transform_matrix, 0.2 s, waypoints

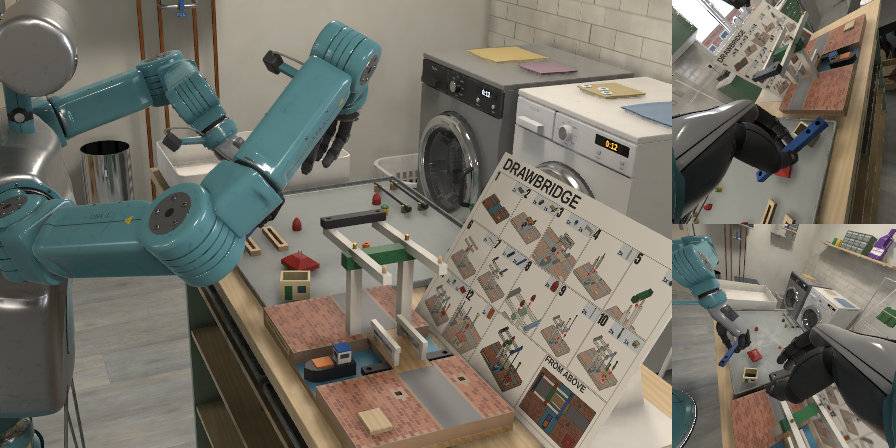R 507 -276 292, -27 27 -93, 71 71 0, 32, tips 15 23 124, 21 70 125, 4 70 125. L 468 -86 133, 1 -2 -100, -79 61 -2, 10, tips 15 -35 124, 22 -59 125, 3 -59 125. Base. Camera 117 -1331 673, 34 85 -39, 93 -37 1
right matrix: -0.656 0.706 -0.266 0.507 0.653 0.708 0.268 -0.276 0.378 0.002 -0.926 0.292; gripper: 0.032; thumb: 0.015 0.023 0.124; index: 0.021 0.070 0.125; middle: 0.004 0.070 0.125
left matrix: -0.612 -0.791 0.009 0.468 -0.791 0.612 -0.015 -0.086 0.006 -0.017 -1.000 0.133; gripper: 0.010; thumb: 0.015 -0.035 0.124; index: 0.022 -0.059 0.125; middle: 0.003 -0.059 0.125
base: 0.000 0.000 0.000

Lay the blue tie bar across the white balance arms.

right matrix: -0.659 0.704 -0.266 0.507 0.651 0.710 0.267 -0.276 0.377 0.002 -0.926 0.292; thumb: 0.015 0.024 0.124
left matrix: -0.734 -0.679 0.007 0.464 -0.679 0.734 -0.017 -0.095 0.007 -0.017 -1.000 0.151; gripper: 0.000; thumb: 0.017 -0.050 0.118; index: 0.021 -0.049 0.121; middle: 0.004 -0.053 0.122
base: 0.000 -0.001 0.000
